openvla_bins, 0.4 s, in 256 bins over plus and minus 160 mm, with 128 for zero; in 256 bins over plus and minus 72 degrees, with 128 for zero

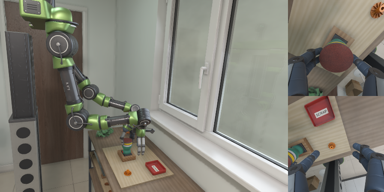R -28 316 1118, -6 97 21, 17 22 -96, 84, tips 0 -51 145, 12 50 147, -12 50 147. L -122 330 1346, -6 97 24, -61 15 -78, 67, tips 0 44 145, 12 -40 146, -12 -40 146. Base. Camera 1526, 6 -97 -22

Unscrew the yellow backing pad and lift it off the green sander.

128 128 128 128 128 128 170 128 128 128 128 128 128 128 128 128 128 128 128 133 46 110 106 128 128 128 128 128 128 128 128 128 128 128 128
